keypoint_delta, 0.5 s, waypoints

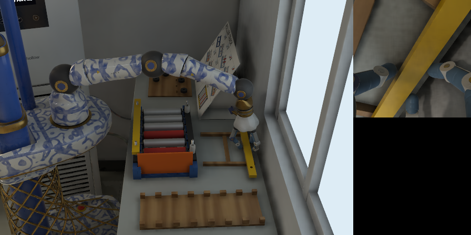R 277 1044 1329, 17 99 1, 99 -17 0, 45, tips 0 -31 147, 26 15 147, -26 15 146. Base. Camera 1071, 0 57 82, 100 0 0

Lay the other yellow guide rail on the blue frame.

R500501500509499501492502501t500505500i495497500m504498500 B500500500
